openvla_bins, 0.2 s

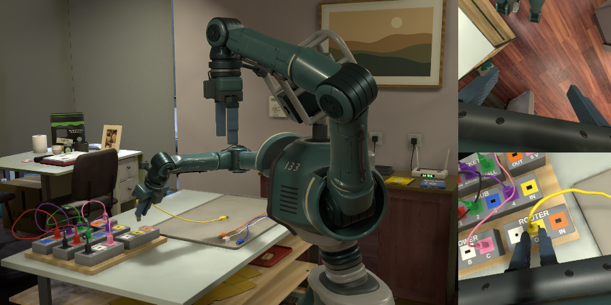R -291 198 1840, -40 77 49, 64 -15 76, 14. L -5 -38 1165, 1 99 17, 21 17 -96, 110. Base. Camera 633, -1 -99 -17

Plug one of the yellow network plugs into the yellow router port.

125 140 132 135 109 134 0 128 128 128 128 128 128 255 128 128 128
